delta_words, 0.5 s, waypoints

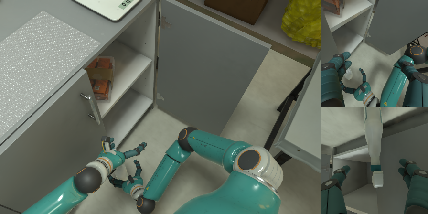R -118 1188 356, -46 52 72, -85 -3 -52, 114, tips 0 -67 146, 12 65 147, -12 65 147. L -81 896 360, 37 61 70, 92 -34 -19, 109, tips 0 63 145, 12 -63 147, -12 -63 147. Camera 1408, 4 87 50, 100 -4 0

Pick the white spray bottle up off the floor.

R left 1 down 14 away 1 tipaway 1 cw 2 tipright 1 close 2t500502499i500500500m500500500 L right 0 tipright 1 close 1t500500500i500500500m500500500
